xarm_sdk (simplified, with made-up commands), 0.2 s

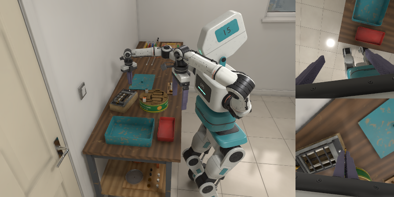R 511 -573 136, 0 0 -100, -91 -41 0, 3. L 346 142 387, 0 0 -100, 0 -100 0, 128. Base. Camera 698 1046 1025, -17 -82 -54, -97 22 -3
right.set_servo_cartesian([511.0, -572.5, 136.4, -179.7, 0.0, -66.0])
right.set_gripper_position(22)
left.set_servo_cartesian([345.6, 141.5, 387.1, 179.9, 0.0, 0.0])
left.set_gripper_position(850)
base.move(0.0, 0.0, 0.0)

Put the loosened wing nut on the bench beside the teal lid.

right.set_servo_cartesian([482.9, -606.0, 126.4, -179.8, 0.1, -66.0])
right.set_gripper_position(2)
left.set_servo_cartesian([345.5, 140.9, 387.2, 180.0, 0.0, 0.0])
base.move(0.1, 0.0, 0.0)
